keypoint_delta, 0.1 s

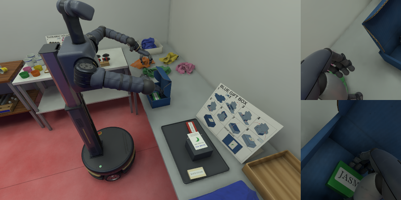R 32 849 1029, 0 100 0, 96 0 28, 72, tips 15 4 125, 21 89 126, 4 93 125, -13 89 122, -27 89 109. L -47 647 1234, 10 99 -2, -99 10 8, 45, tips 15 -17 124, 21 -77 126, 4 -77 126, -12 -78 122, -27 -80 109. Base. Camera 867, -1 66 75, 100 2 0

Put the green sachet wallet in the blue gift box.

R501498499499500500500501500t500500500i500501500m499500500r500500500l500500500 L500500500t500500500r500500500l499500500 B500500500
